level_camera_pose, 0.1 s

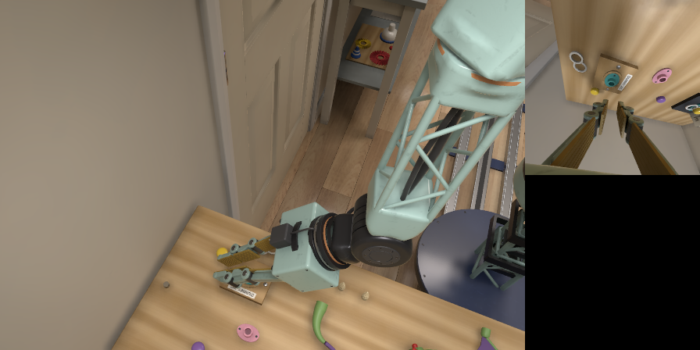R -68 784 321, -71 69 11, -17 -2 -98, 24. Camera 854, 0 82 57, 100 0 0
R483696330429569511483498402024

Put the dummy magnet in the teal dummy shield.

R470695329430569517476499403024
